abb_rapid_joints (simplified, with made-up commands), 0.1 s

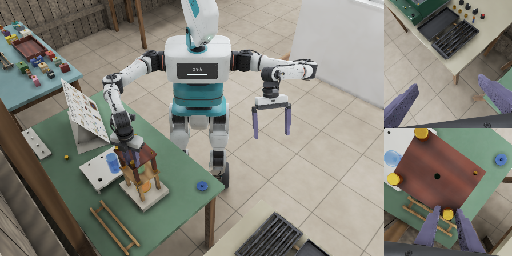R joints 101 29 -90 53 94 -100 -136, 602 -270 1060, 0 0 -100, 33 94 0, 33. L joints 102 68 -76 118 80 -95 57, 490 331 1130, 49 9 -87, 17 -98 0, 128. Torso joints 388. Base. Camera 1415 47 2112, -70 -5 -72, -4 100 -3
T_ROB_R: MoveAbsJ [100.8,29.2,-89.9,53.4,94.4,-100.0,-136.2], v10, fine, tool0;
T_ROB_R: g_MoveTo 33.3;
T_ROB_L: MoveAbsJ [102.2,68.0,-75.9,117.6,80.0,-94.8,57.3], v10, fine, tool0;
T_ROB_L: g_MoveTo 128.0;
Set_torso [388.3];
Set_base [0.0,0.0,0.0];

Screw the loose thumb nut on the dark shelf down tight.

T_ROB_R: g_MoveTo 0.3;
